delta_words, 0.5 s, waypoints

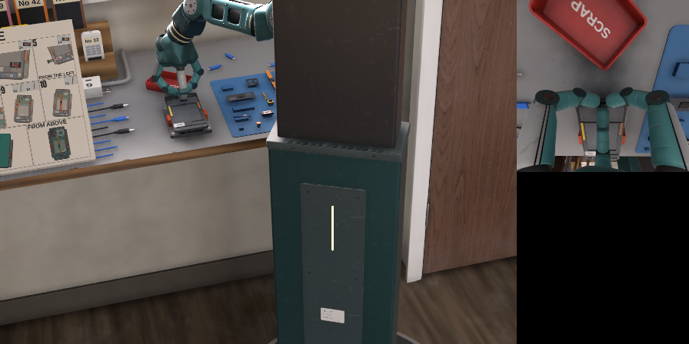R -225 956 1781, -1 100 0, 96 1 -28, 12, tips 0 -14 136, 12 7 136, -13 7 137. Base. Camera 979, -3 55 83, 100 5 0

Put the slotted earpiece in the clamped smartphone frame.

R up 15 tipaway 0 open 1t500500500i501500500m500500500 B500500500
